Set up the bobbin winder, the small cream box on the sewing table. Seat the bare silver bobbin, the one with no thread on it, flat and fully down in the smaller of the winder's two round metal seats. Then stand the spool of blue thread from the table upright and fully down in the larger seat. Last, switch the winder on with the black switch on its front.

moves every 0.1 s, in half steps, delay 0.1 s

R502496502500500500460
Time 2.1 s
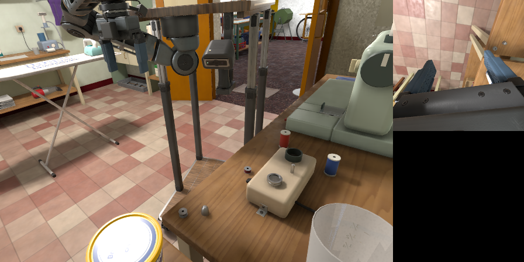C529 R449532402499600500592501462094e394500467

R504502497500496500460
R508508490500490500460
R516518480500482500500
R522528469500474500500
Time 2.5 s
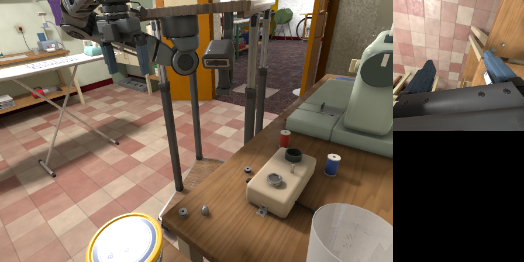C529 R450534400499600500594501467091e394501466

R527536460500468500460
R528538456498466500460
R530540455498464500468
R530540455500462500500
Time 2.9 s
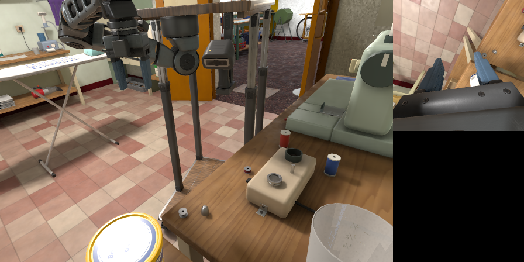C529 R456542391499600500600501490055e396507454

R530542455500462500500e518530445
R530540455498464500500
R530540455498464500500
R530542455500464500500
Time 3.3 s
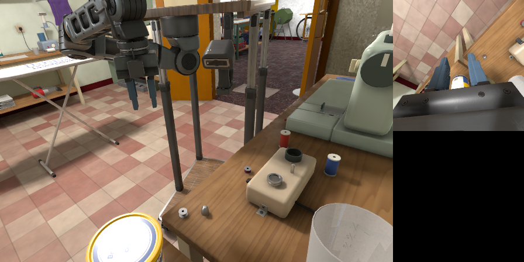C529 R462552380499600500598501519036e400514442

R530540455500464500500
R530540455498462500500
R530540455498462498500
R528540456500464498500e527528460
